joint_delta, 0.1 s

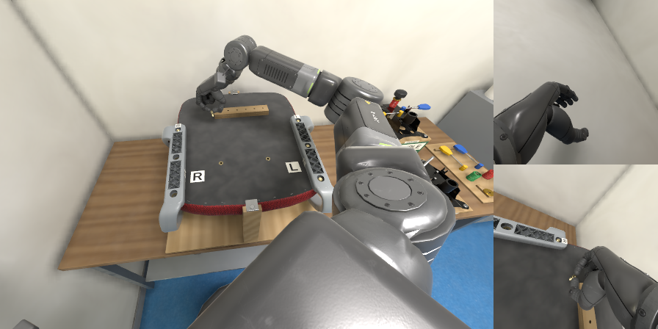R joints 70 62 -60 88 84 -65 -7, 539 -348 316, 0 0 -100, 88 48 0, 0, tips 18 35 106, 19 55 108, 7 45 64, -10 42 57, -22 41 52. L joints -15 27 -1 131 -62 -22 96, 446 277 353, 95 -8 -29, -30 -23 -93, 60, tips 15 -9 124, 21 -84 125, 4 -84 125, -13 -85 121, -28 -87 109. Torso joints 362. Base. Head -43 50. Camera 49 -53 710, 47 -44 -77, -68 -73 0

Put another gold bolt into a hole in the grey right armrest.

R494475505541523487460499t501504499i501496498m500500500r500500500l500500500 L500500500500500500500499t501499500i500500500m500499499 B500500500
